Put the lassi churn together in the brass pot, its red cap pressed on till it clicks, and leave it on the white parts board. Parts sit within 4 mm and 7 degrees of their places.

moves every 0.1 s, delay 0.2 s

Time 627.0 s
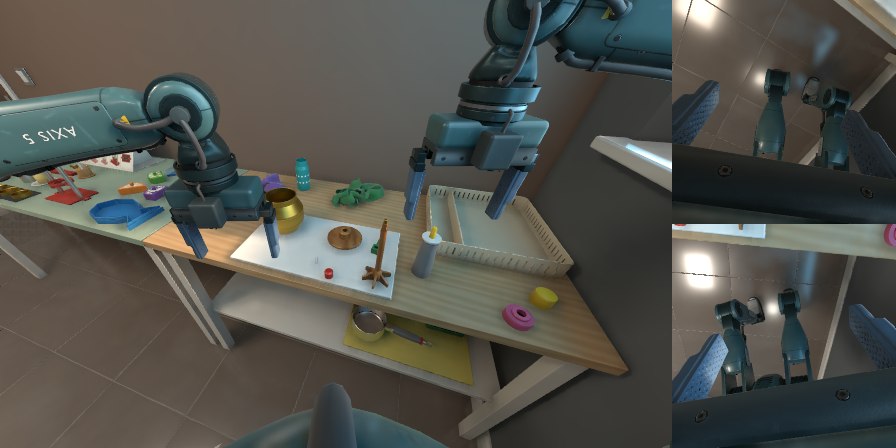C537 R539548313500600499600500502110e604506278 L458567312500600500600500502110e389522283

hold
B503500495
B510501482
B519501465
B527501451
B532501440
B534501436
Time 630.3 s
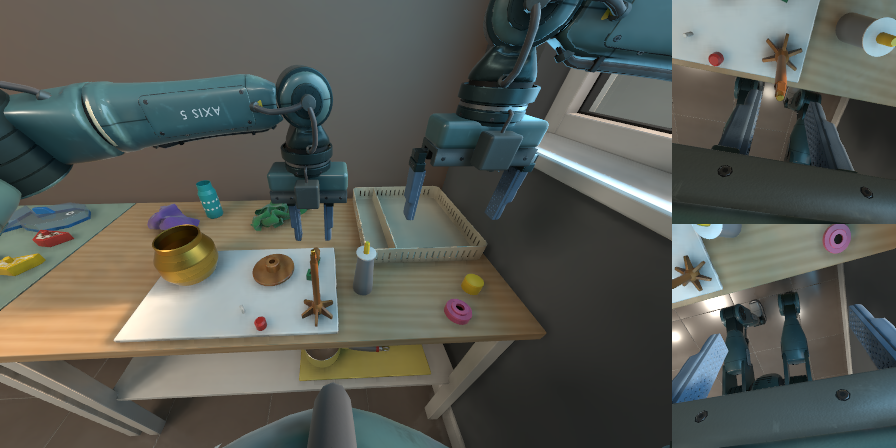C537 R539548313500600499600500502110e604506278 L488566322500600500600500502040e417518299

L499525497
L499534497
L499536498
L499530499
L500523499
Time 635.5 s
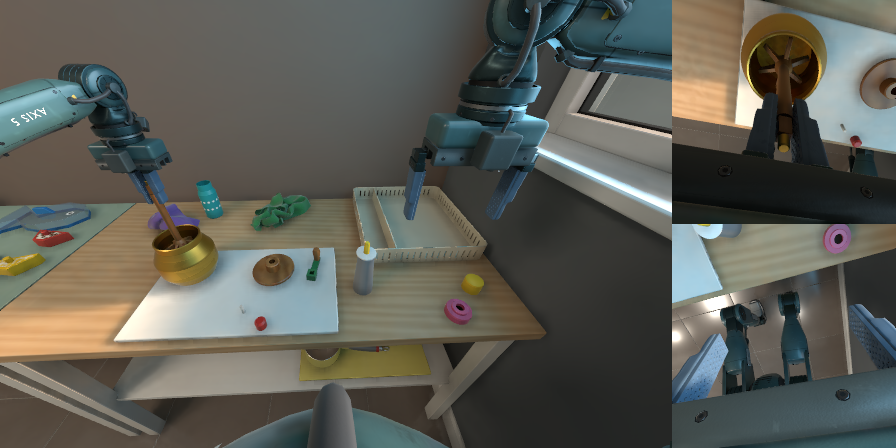C537 R539548313500600499600500502110e604506278 L400568353500600501600500503014e385527281

L500526500
L500519500
L500512500
L500506500
hold
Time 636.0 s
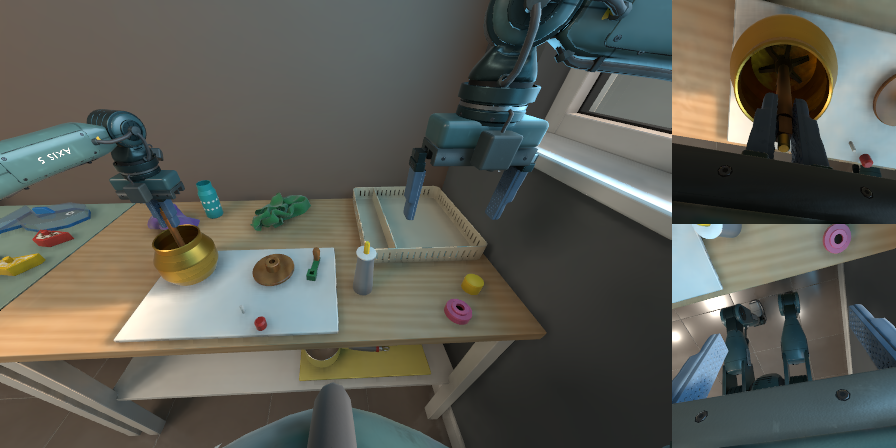C537 R539548313500600499600500502110e604506278 L400583353501600500600499503014e383534280

hold
L500500500500501500519
hold
L500500500500500500500
hold
hold
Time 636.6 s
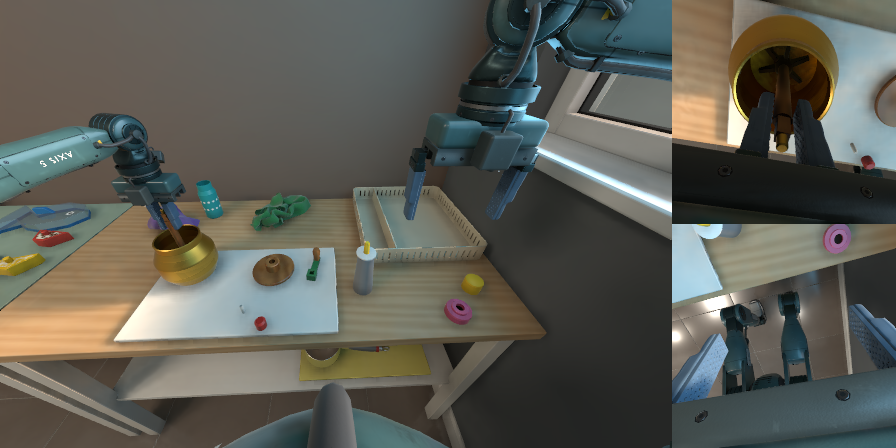C537 R539548313500600499600500502110e604506278 L400584353501600501600499502024e383534280

hold
L500494500500500500527
L500483500
L501471500
L502462500
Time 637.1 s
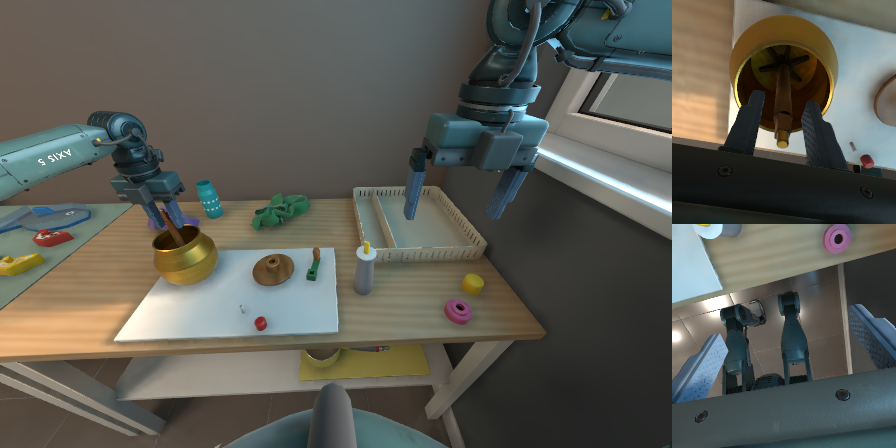C537 R539548313500600499600500502110e604506278 L400582353501600501600499503040e383534280

L506464500
L512473500
L520487499
L528501499
L534514499e506501507
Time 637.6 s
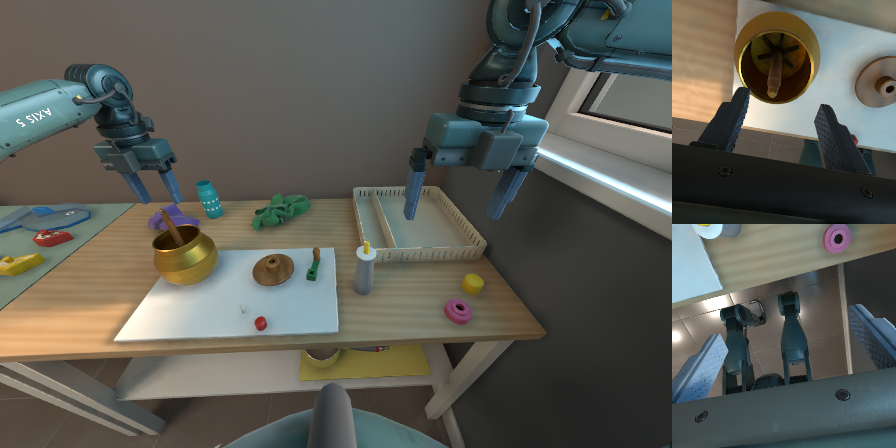C537 R539548313500600499600500502110e604506278 L403565353501600501600499503060e386528281

L539524500e507503508
L542529499
L542530499
L543530499
L543530498
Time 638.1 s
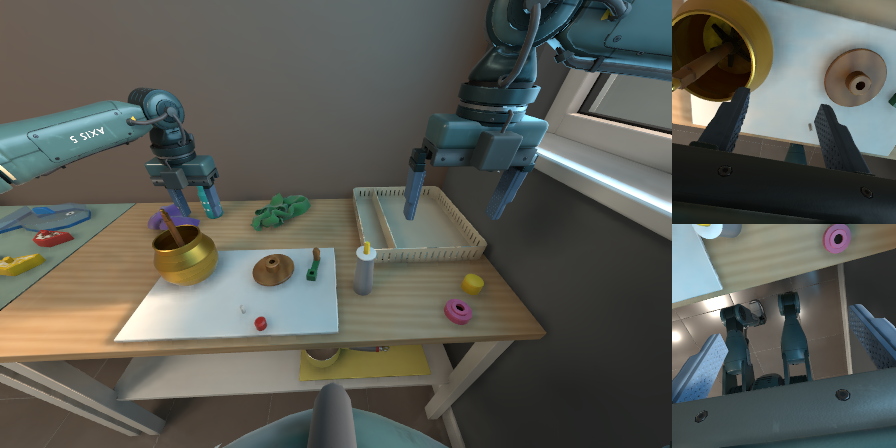C537 R539548313500600499600500502110e604506278 L424576352500600500600500503060e389529285

L543530498500500500500
L542531499
L539533499
L533534499
L523531499
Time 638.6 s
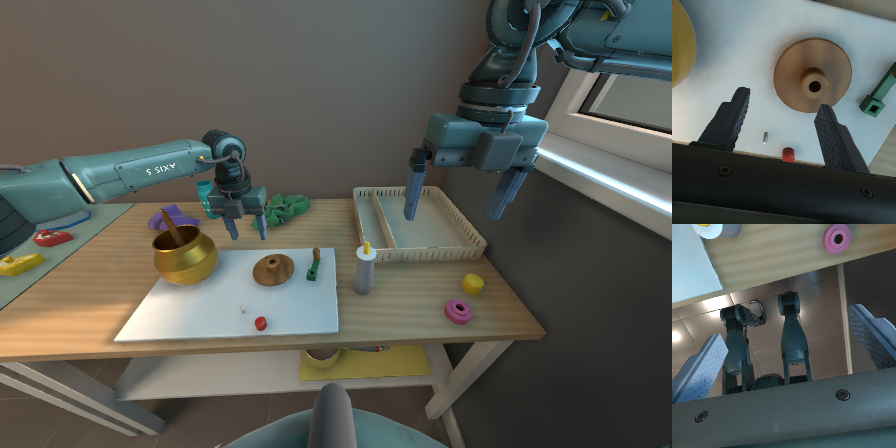C537 R539548313500600499600500502110e604506278 L447593351500600500600500503060e398535293

L513526499500500500500
L505518500
hold
hold
hold
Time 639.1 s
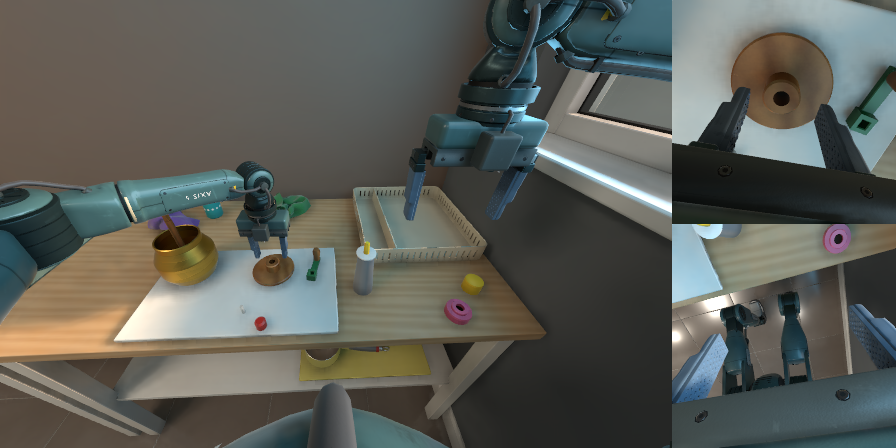C537 R539548313500600499600500502110e604506278 L456607351500600500600500503060e405542298

hold
L499510499
L499519498
L499522498e500505500
L500518499e502504501
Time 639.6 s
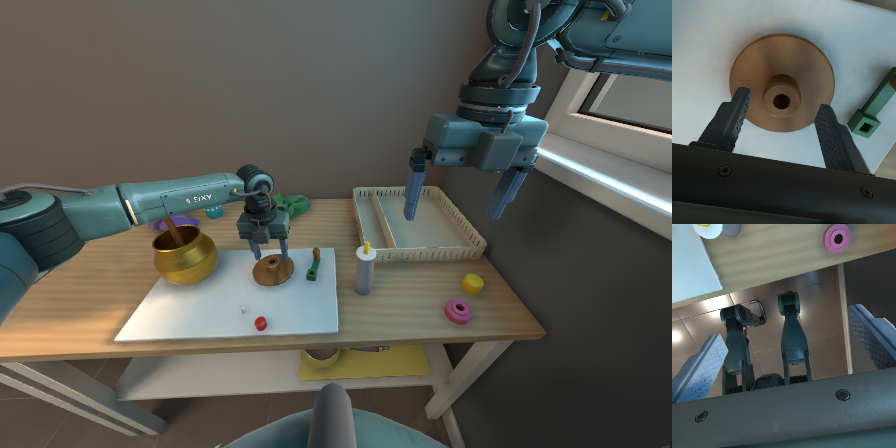C537 R539548313500600499600500502110e604506279 L456609351500600500600500503060e404543298

L500510500
hold
hold
L500500500500500500460
L500500500500500500460
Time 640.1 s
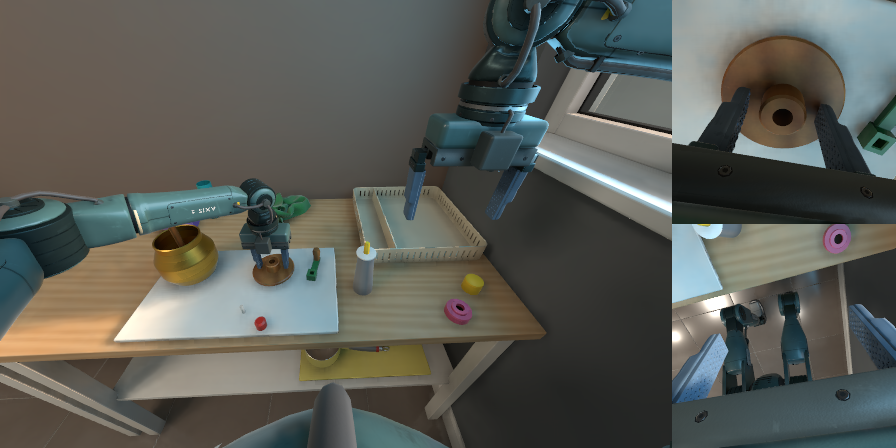C537 R539548313500600499600500502110e604506278 L456616350500600500600500503060e405546298

L500500500500500500460
L500500500500500500460
L500500500500500500462
hold
hold
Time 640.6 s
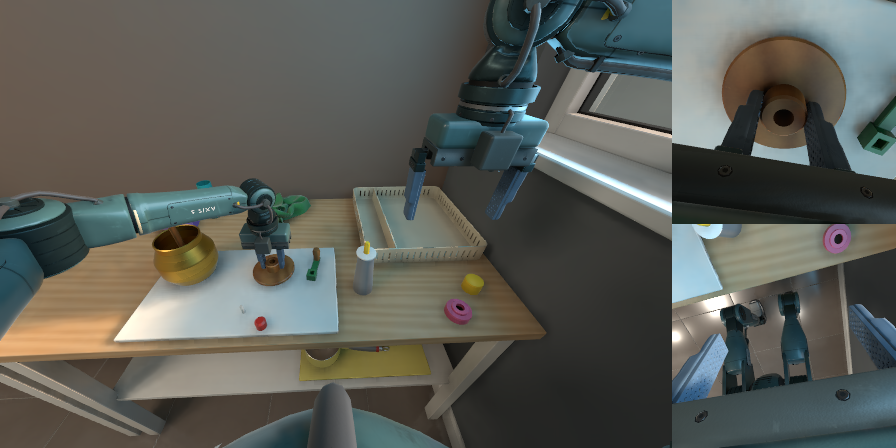C537 R539548313500600499600500502110e604506278 L456616350500600500600500503037e405546298

hold
L499489500
L498476500
L495464500
L491458500
L485454501
L479455501
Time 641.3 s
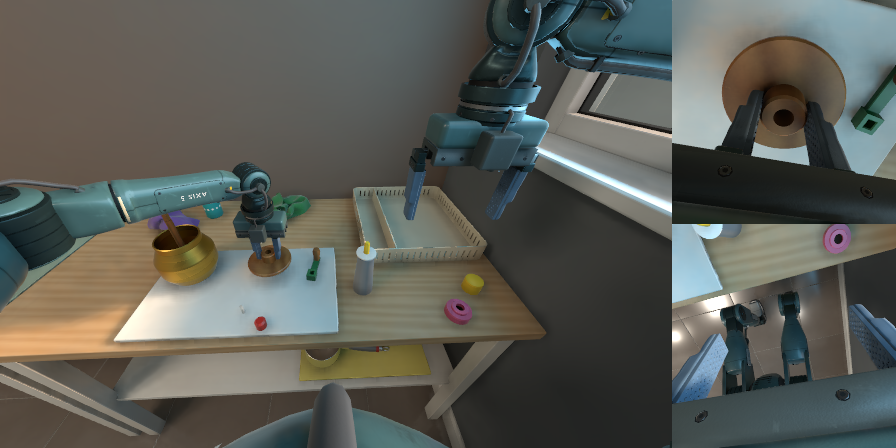C537 R539548313500600499600500502110e604506278 L454604350500600500600500503037e403542297

L473456501
L469459501
L465464502
L462466502
L461468501
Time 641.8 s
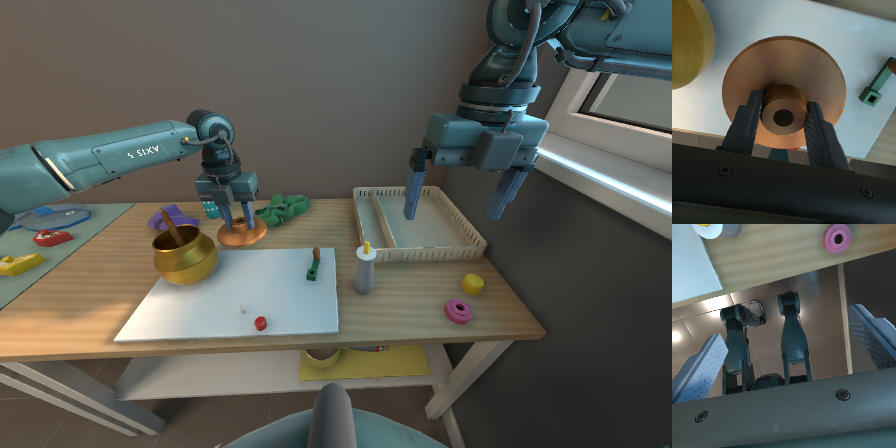C537 R539548313500600499600500502110e604506278 L440580351500600500600500503037e396532292

L460469501
L459470502
L459471502
L460475501
L462481501
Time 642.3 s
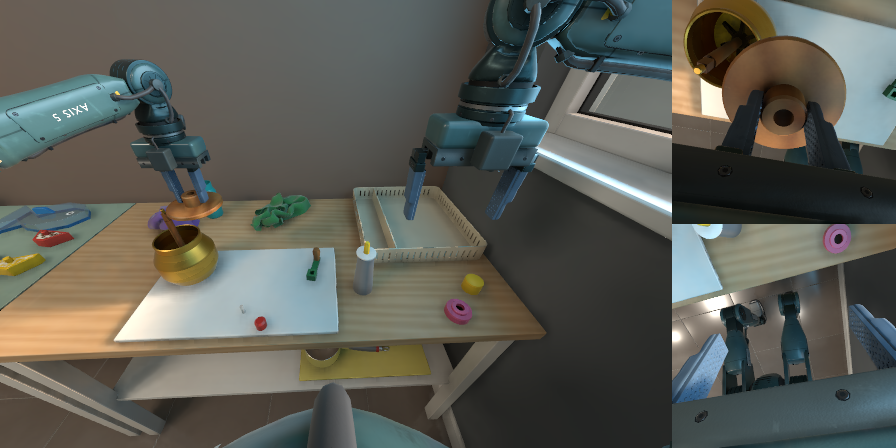C537 R539548313500600499600500502110e604506278 L418563352500600500600500502037e390526285

L468493501499500500500e497495495
L475503501
L485511501
L493515501
L498510500
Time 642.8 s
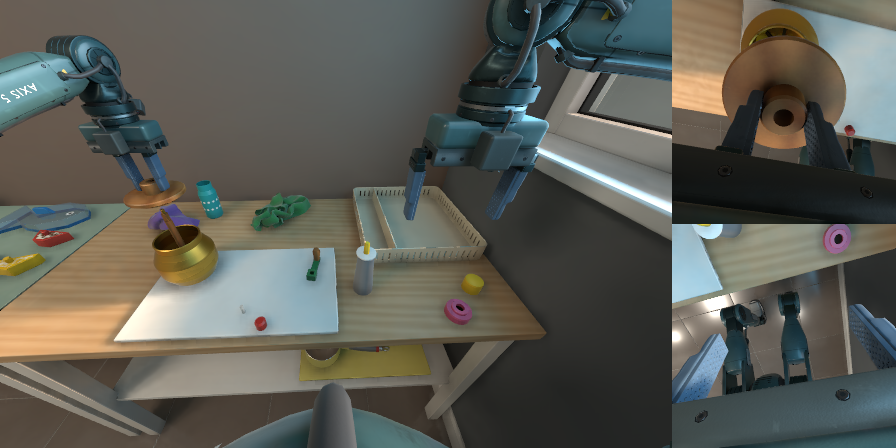C537 R539548313500600499600500502110e604506278 L401559352500600500600500502037e388524282

L500503500
hold
hold
L500506500
L500512500
L500516500
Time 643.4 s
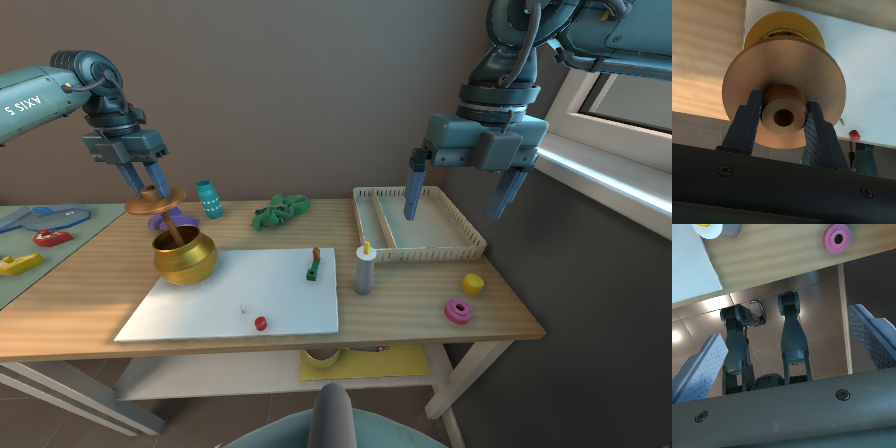C537 R539548313500600499600500502110e604506278 L400562353500600500600500502037e386526281

L500517500
L500518499
L500518500
L500519500
L500519500
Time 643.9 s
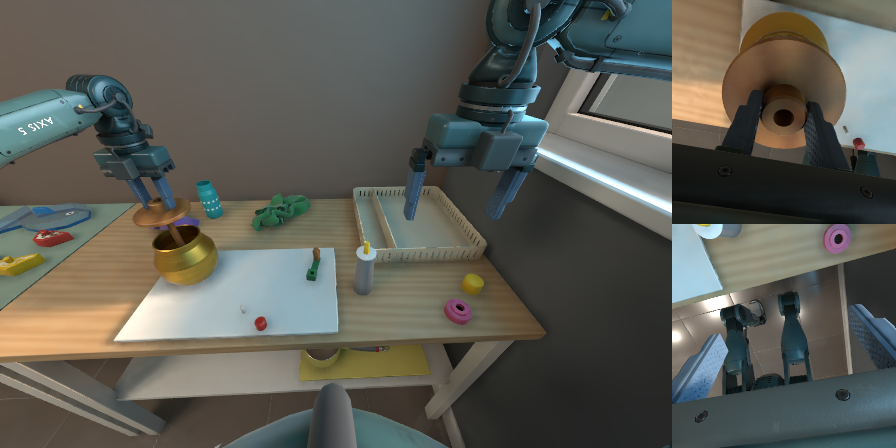C537 R539548313500600499600500502110e604506278 L400571352500600500600500503037e385529281

L500519500
L500519500
L500518500
L500516500
L500512500
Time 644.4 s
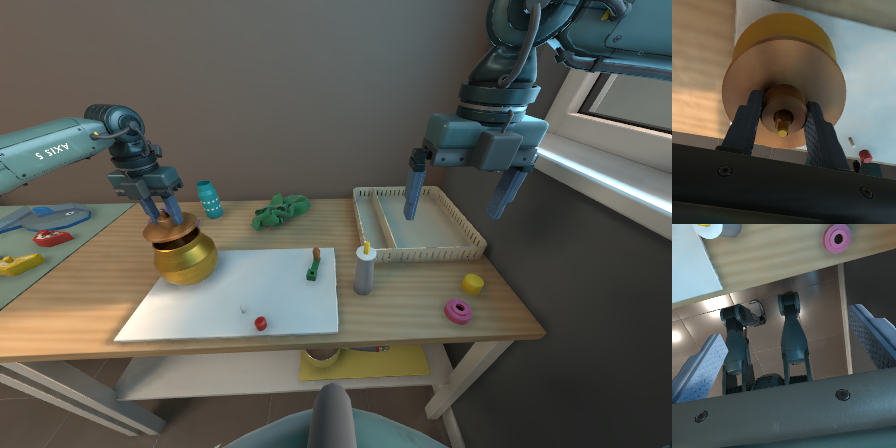C537 R539548313500600499600500502110e604506278 L400581353500600500600500503037e383534280

L500509499
L500505500
hold
hold
hold
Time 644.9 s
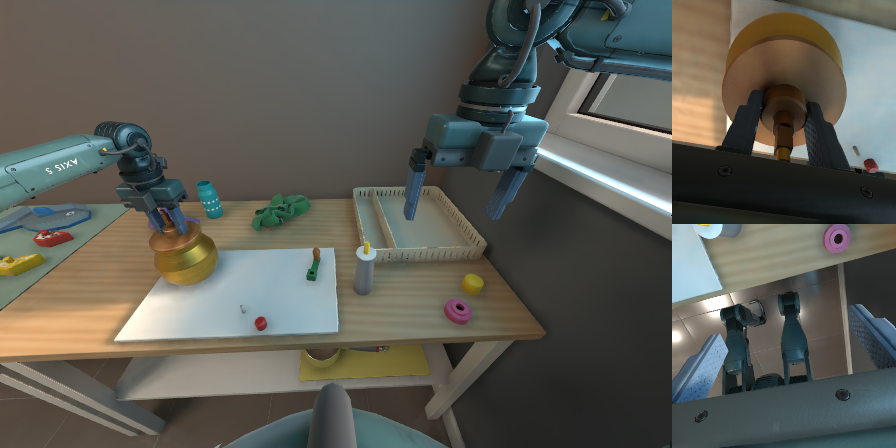C537 R539548313500600499600500502110e604506279 L400588352500600500600500503037e383536280

L500500500501500500519
hold
hold
hold
L500498500
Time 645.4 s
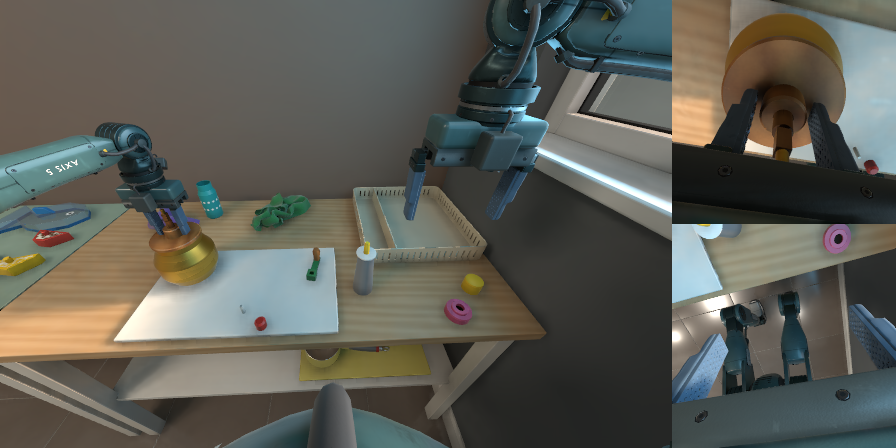C537 R539548313500600499600500502110e604506278 L400588352500600500600500503051e382536280

L500488500
L500476500
L501464500500501500500
L502457500500502500500
L507459500500502500500e508480504
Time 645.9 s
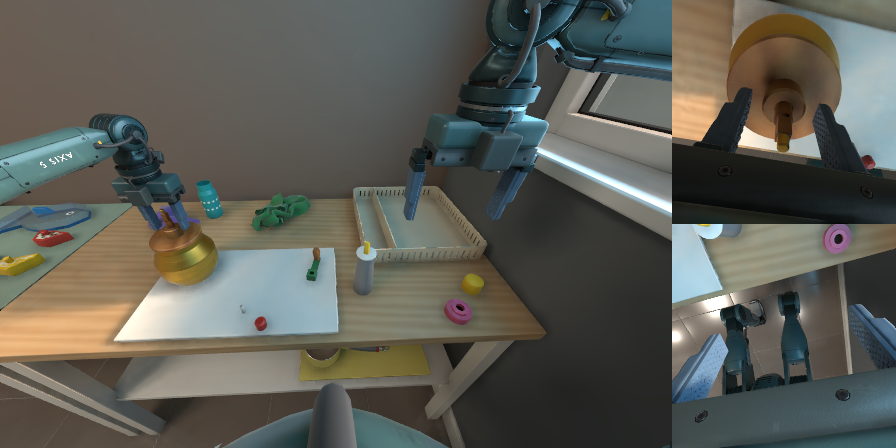C537 R539548313500600499600500502110e604506278 L400583352500600500600500503056e383534280

L514469499499502500488
L524482498
L532497498500502500500
L539510497
L546519497500502500500
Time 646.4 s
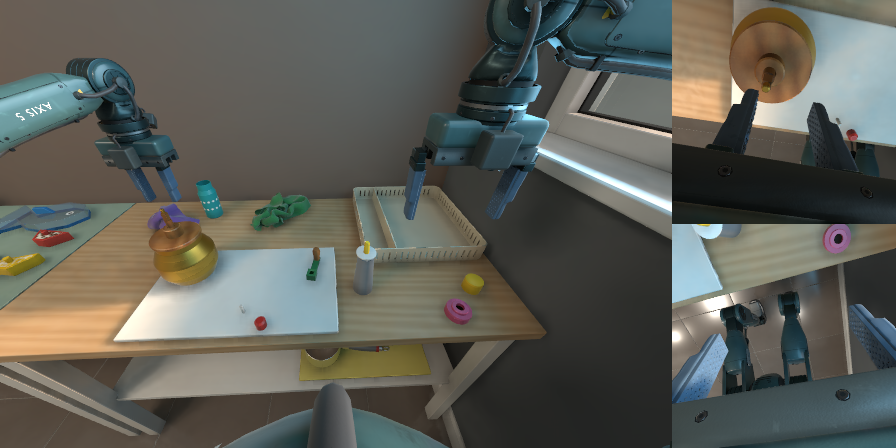C537 R539548313500600499600500502110e604506278 L406564352500600500600500499044e387526282

L547522497500503500500
L548523497500503500500
L548523497500502500500
L548523496500502500500e517504514
L548523496500502499500e519505515
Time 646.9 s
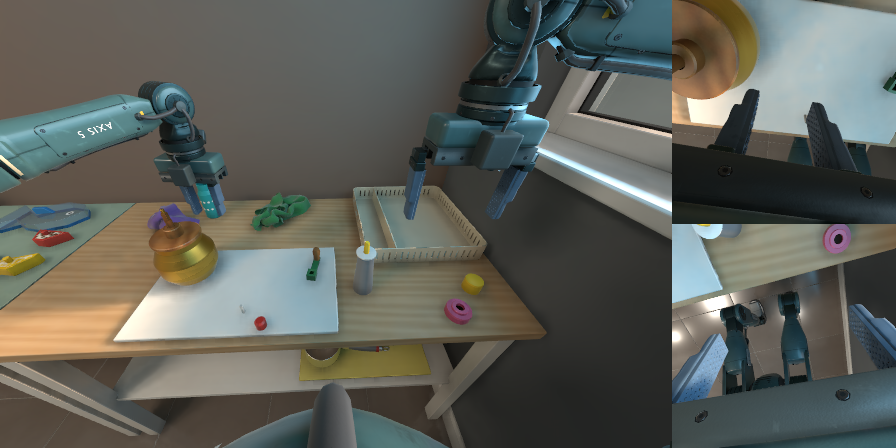C537 R539548313500600499600500502110e604506278 L430573350500600500600500495044e392529287

L548523496501503499500e522505516
L548523496500503500500e525506516
L547522497500502500500e528509517
L547523497500502500500e530510516
L546524496500502499500
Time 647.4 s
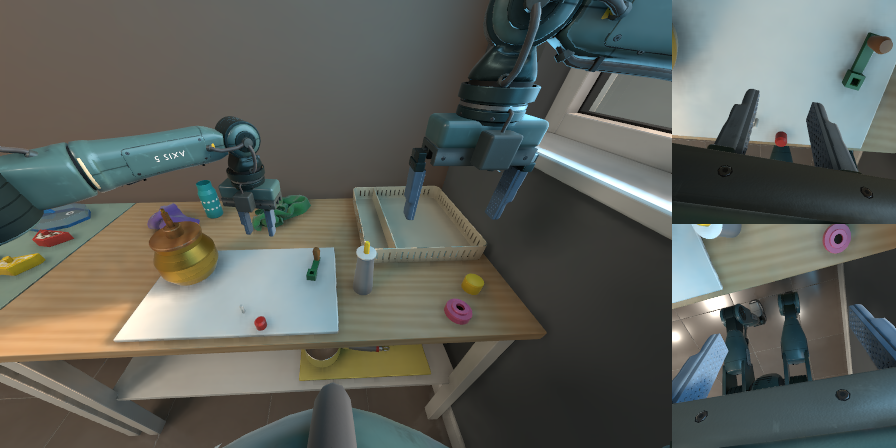C537 R539548313500600499600500502110e604506278 L457586348500600500600500490044e403532296

L541527497501502499500
L534529498501502500500
L522527498500502500500
L510522499
L503513499
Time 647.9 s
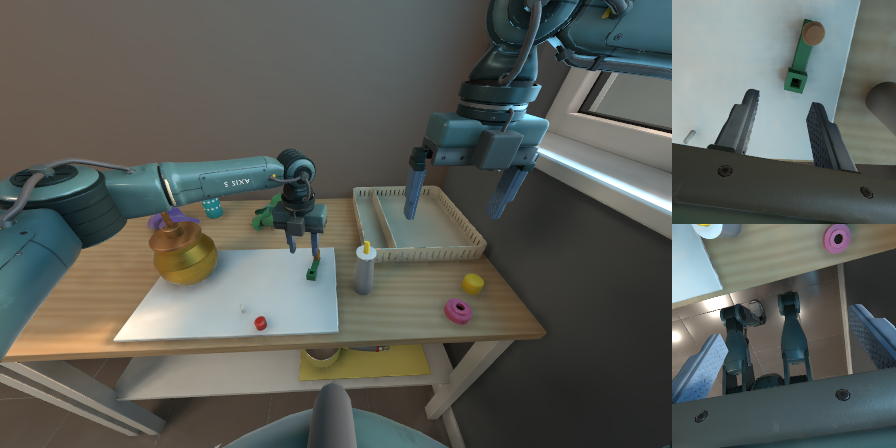C537 R539548313500600499600500502110e604506278 L480600346500600500599500487044e419538304

hold
hold
hold
hold
L499507500
L499516499
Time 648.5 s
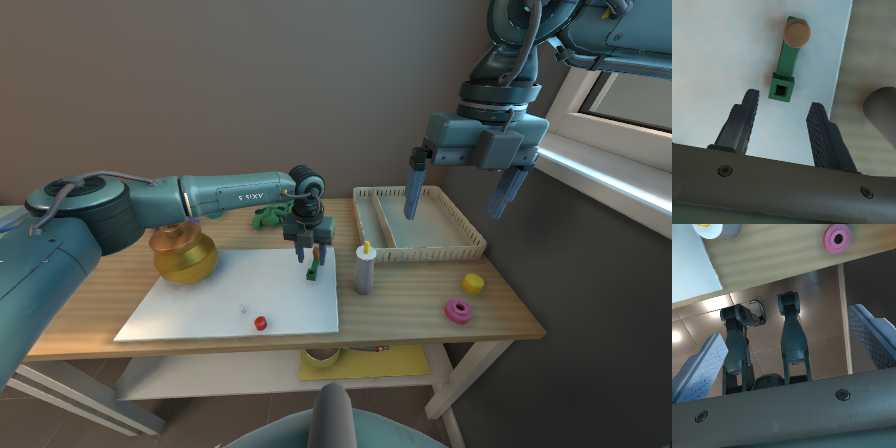C537 R539548313500600499600500502110e604506278 L483606346500600500599500486044e421542304

L498523498
L499525498
L499521499
L500515500
L500507500
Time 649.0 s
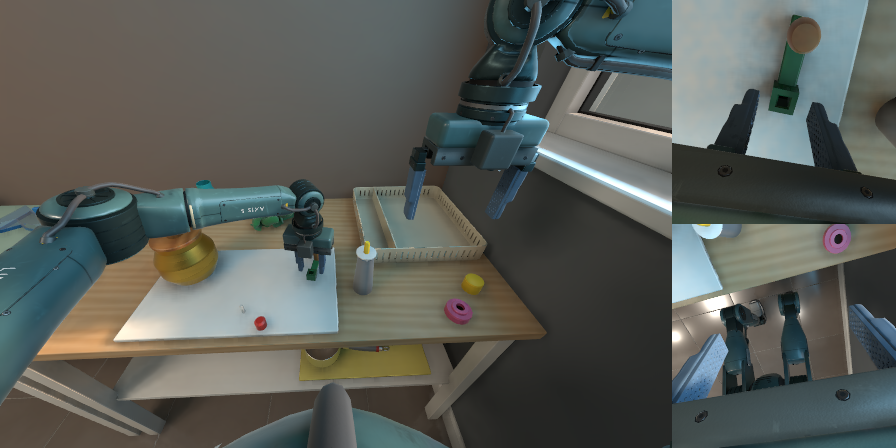C537 R539548313500600499600500502110e604506278 L482615345500600500599500486044e421546304

L500502500
hold
L500500500500500500460
L500500500500500500460
L500500500500500500460
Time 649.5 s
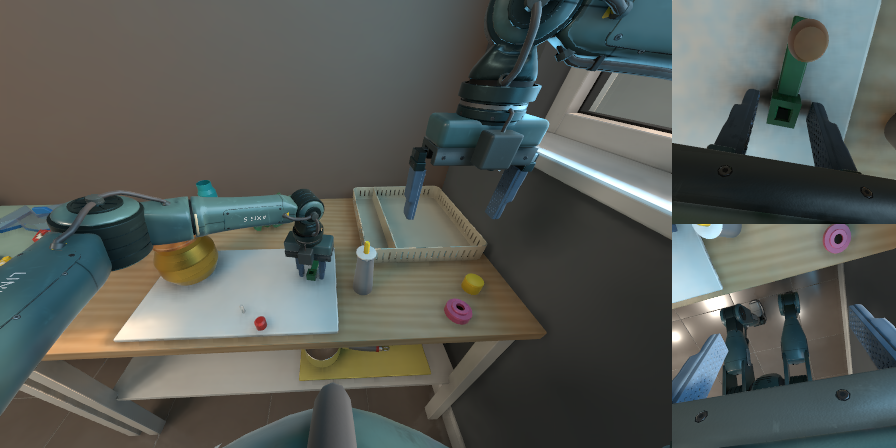C537 R539548313500600499600500502110e604506278 L482619345500600500599500486044e422548304

L500500500500500500466
hold
hold
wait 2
L499489500
L497476500
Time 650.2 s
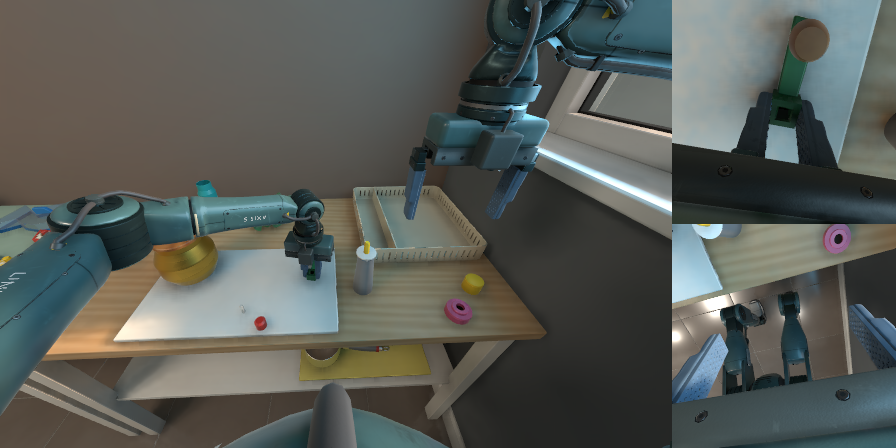C537 R539548313500600499600500502110e604506278 L482619345500600500599500486023e422548304

L491465501500499500500
L485460501500498500500
L476458503500498500500
L468460503500498500500
L462465503499498500500
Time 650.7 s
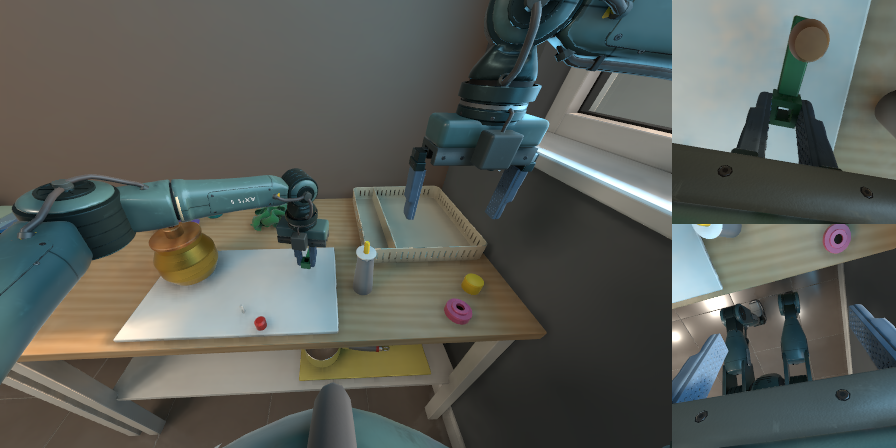C537 R539548313500600499600500502110e604506278 L478606346500600500599500487023e417541303

L459469503499498500500
L457474504500498500500
L455476504500498501500e475488484
L454477504500498501500e478487484
L454477504500498500500
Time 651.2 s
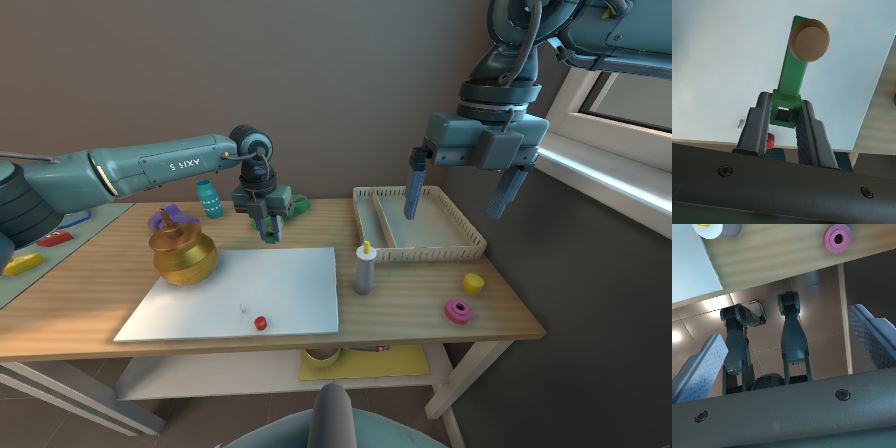C537 R539548313500600499600500502110e604506278 L457587347501600500600499491023e403533296

L453477504499498500500
L454477505500498500500
L455478504500498500500
L453477504500498500500
L453479504500498501500
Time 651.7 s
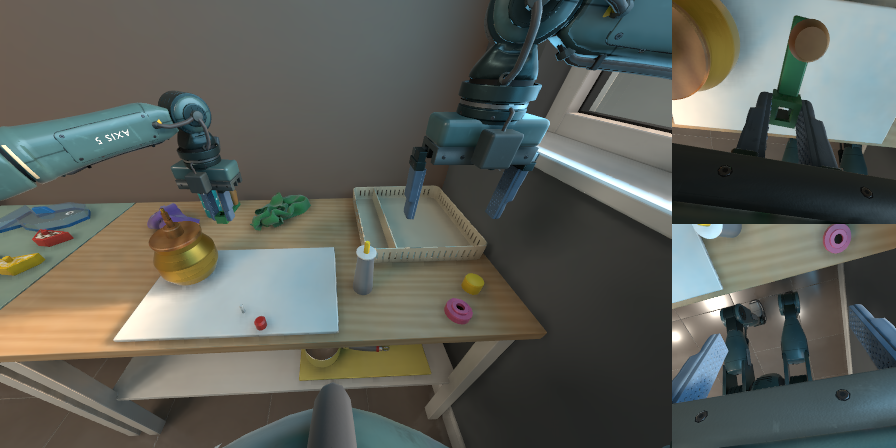C537 R539548313500600499600500502110e604506278 L432574350501600500600499494023e392528287

L454481504500498501500
L458487504500498501500
L465495503500498500500
L476503502
L487509501
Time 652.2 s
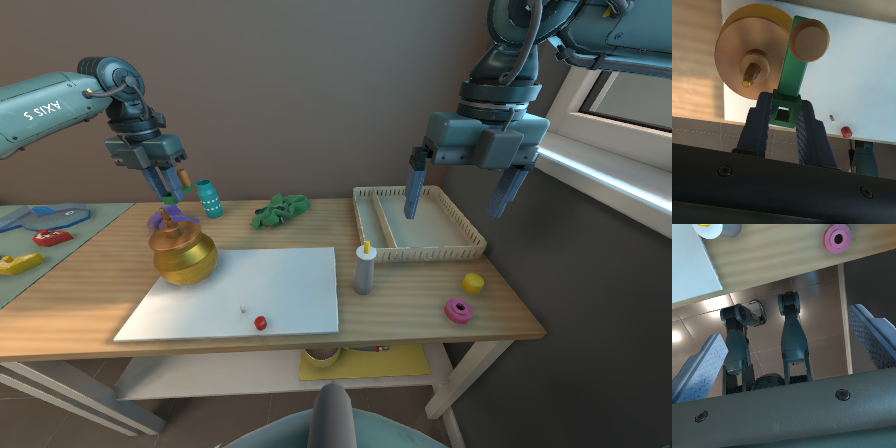C537 R539548313500600499600500502110e604506278 L407564352500600500600500498023e387526282

L494508501
hold
hold
hold
hold
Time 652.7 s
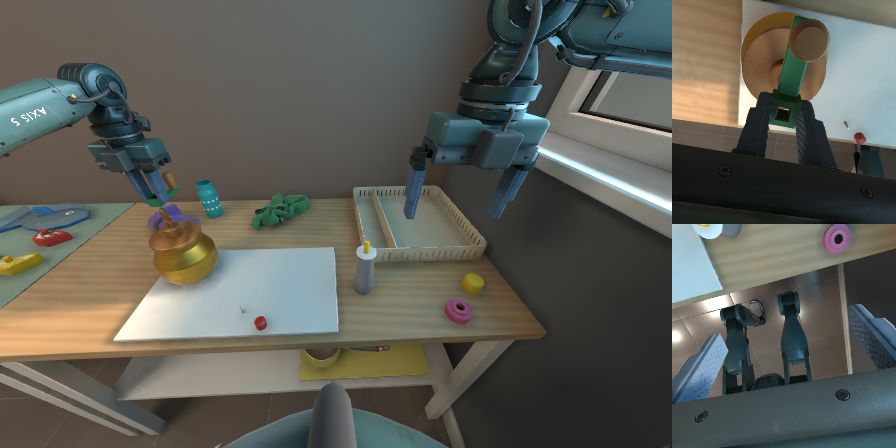C537 R539548313500600499600500502110e604506278 L400566353501600500600500499023e385527281

hold
L501502500
L501505500
L500506500
L499505500
L500505500
L500505500
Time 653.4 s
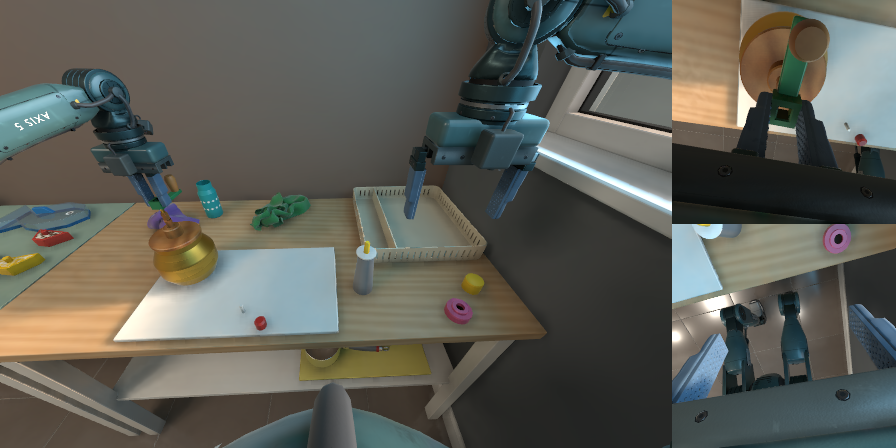C537 R539548313500600499600500502110e604506278 L400568353501600500600499499023e385528281

L500505500
L500505499
L500506499
L500506500
L500505501
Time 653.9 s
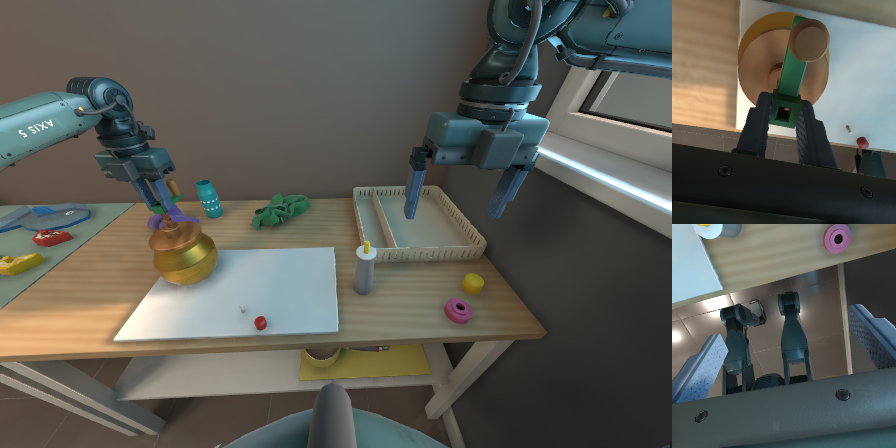C537 R539548313500600499600500502110e604506278 L400571352500600500600500499023e384529281

L500505500
L500505500
L500505500
L500505500
L500506500
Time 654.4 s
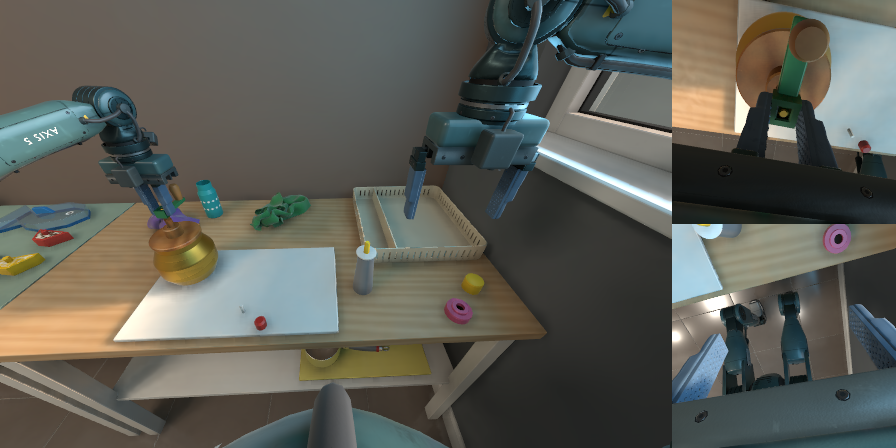C537 R539548313500600499600500502110e604506278 L400574353501600500600499499023e384531280

L500506500
L500505500
hold
L500501500
hold
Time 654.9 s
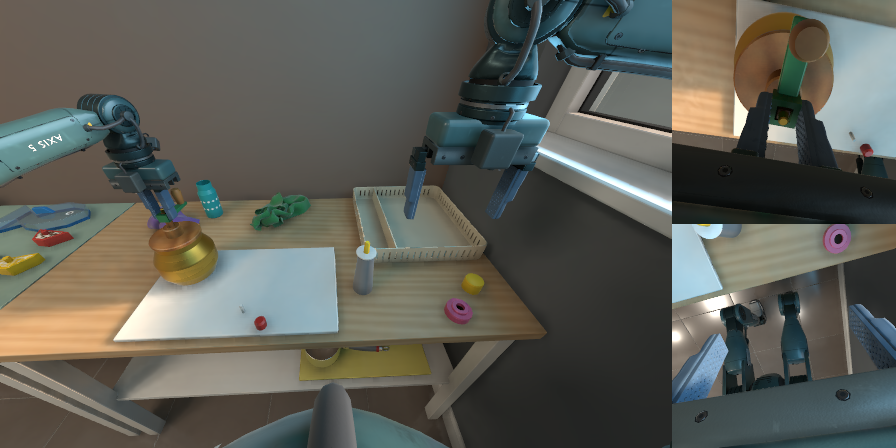C537 R539548313500600499600500502110e604506278 L400577353501600500600499499023e384532280

hold
L500501500500500500519
hold
hold
hold
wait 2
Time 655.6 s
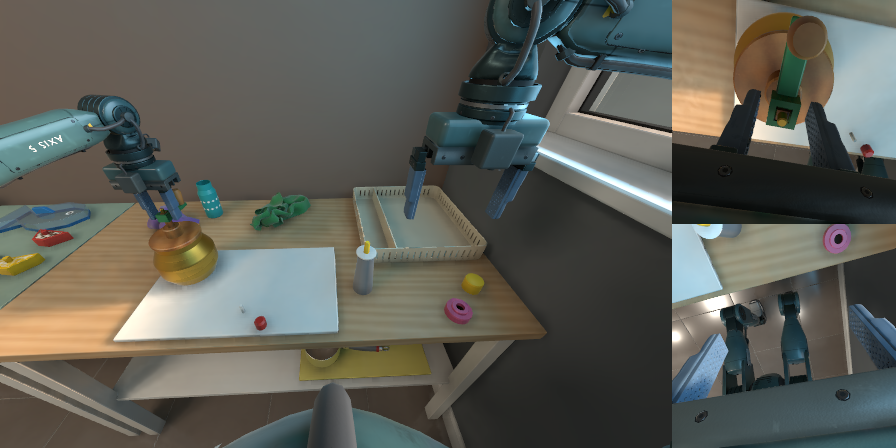C537 R539548313500600499600500502110e604506278 L400577353500600500600500499042e383532280

L501494500e501493500
L502483499
L505475496
L510474493
L518481488
L525493483
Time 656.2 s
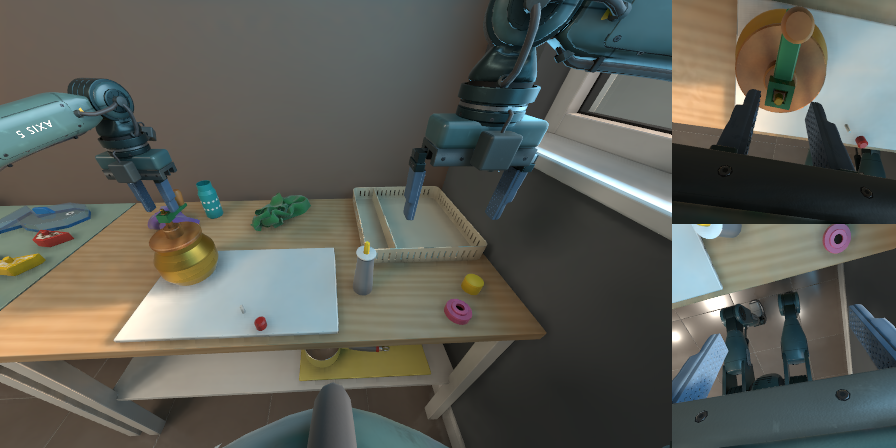C537 R539548313500600499600500502110e604506278 L401569351500600500600500499042e384529280

L530506479
L533518477
L535526476
L536530476
L535531476
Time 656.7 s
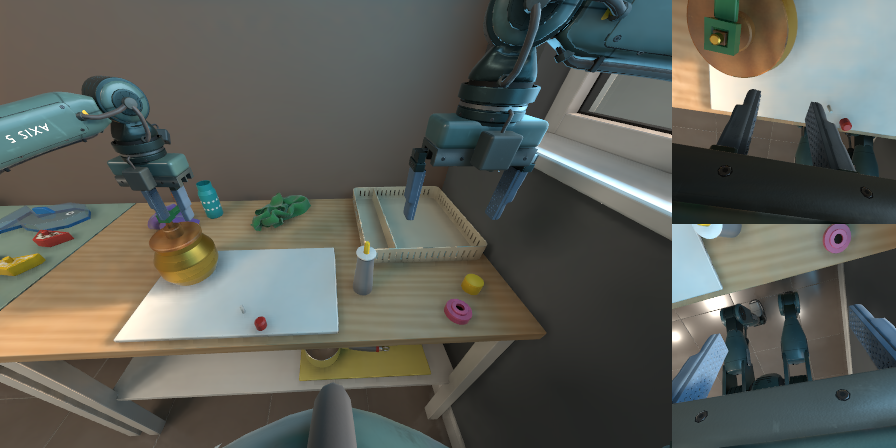C537 R539548313500600499600500502110e604506278 L417571341500600500600500499042e381529277

L535531475
L535531476e502506504
L535531476e505505507
L535531476
L535531476
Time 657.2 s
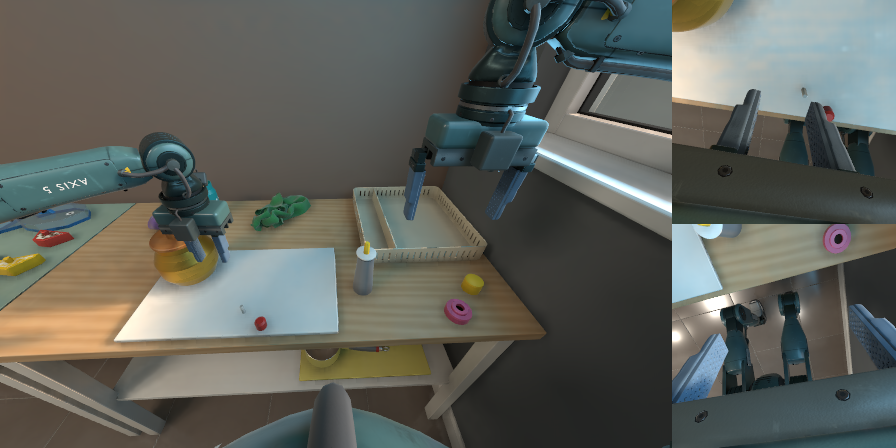C537 R539548313500600499600500502110e604506278 L436588327500600500600500499042e380534277

L533530477
L530530478
L524526483
L517521489
L510515493500501500500
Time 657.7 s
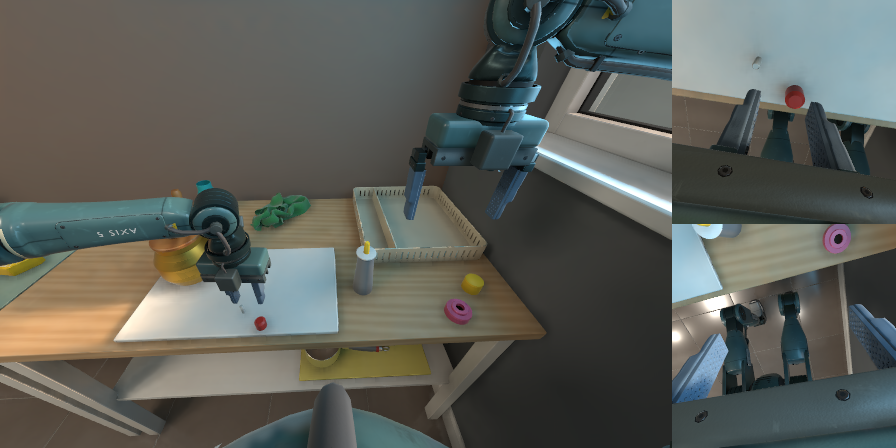C537 R539548313500600499600500502110e604506278 L454605314500600500600500499042e386539284

L504507497
hold
hold
L498510499
L497520497
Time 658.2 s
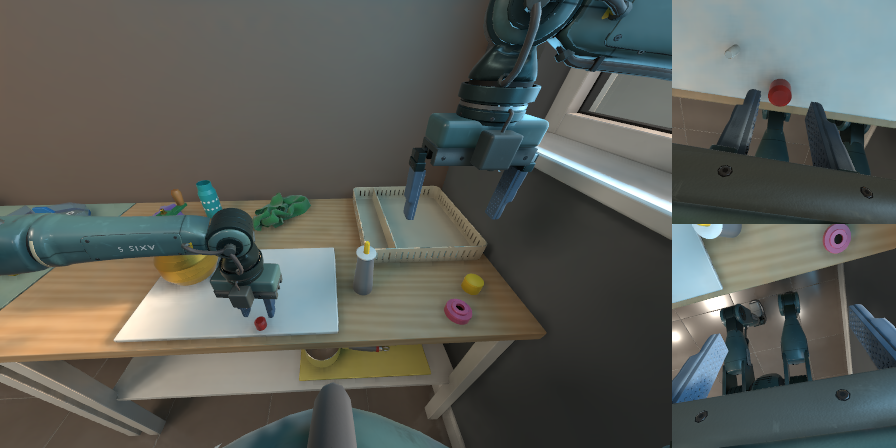C537 R539548313500600499600500502110e604506278 L458610312500600500600500499042e389542287

L498522498
L499518499e501505501
L500510500
hold
hold
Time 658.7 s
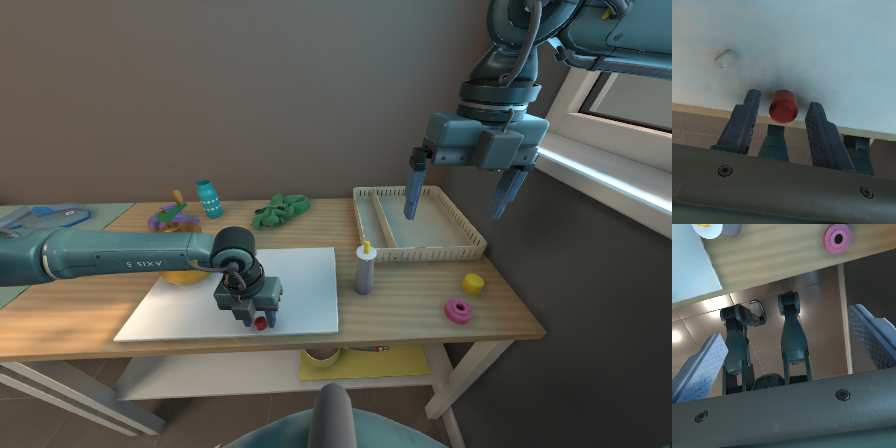C537 R539548313500600499600500502110e604506278 L457619311500600500600500499042e389545286

L500500500500500500460
L500500500500500500460
L500500500500500500462
hold
hold
hold
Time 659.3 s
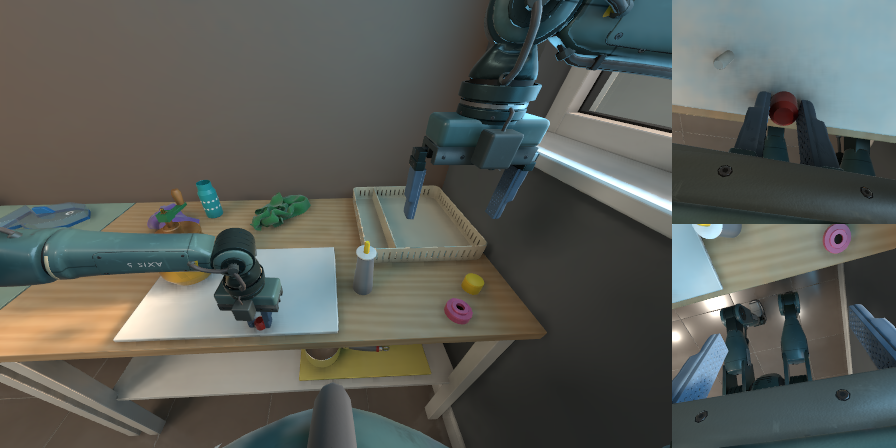C537 R539548313500600499600500502110e604506278 L457619311500600500600500499024e389546287

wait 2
L499488500
L498476502
L493465505
L488458509
L481457514
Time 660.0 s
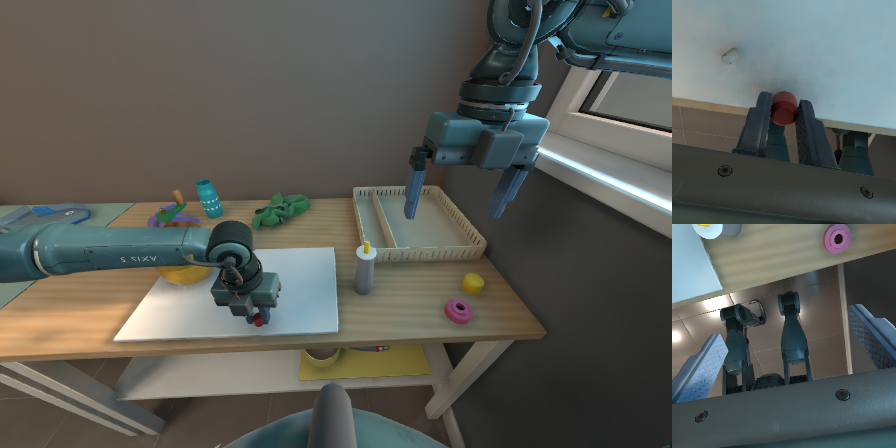C537 R539548313500600499600500502110e604506278 L457614311500600500600500499023e388543286

L475459518500499500500
L470463521
L468468523e491488488
L465471526e494487490
L464473527e496491493
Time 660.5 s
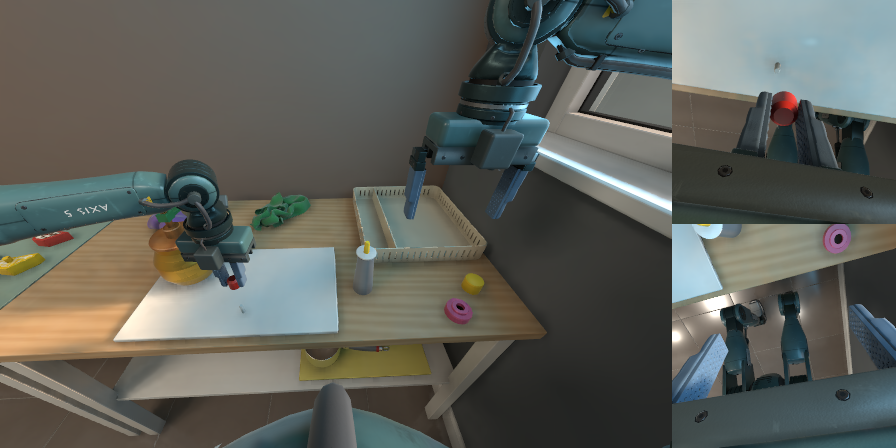C537 R539548313500600499600500502110e604506278 L445592320500600500600500499023e382535279

L463474526
L463474526500500501500
L464474526
L464475526
L463475527
